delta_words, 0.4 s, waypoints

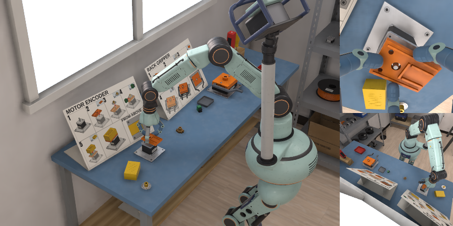R -75 1383 1741, -1 100 -1, 81 0 -58, 48, tips 0 -27 136, 32 13 138, -32 13 139. Base. Camera 1479, 1 58 81, 100 -1 0

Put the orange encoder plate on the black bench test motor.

R left 1 down 6 cw 1 close 15t500500500i487498495m513498496 B500500500
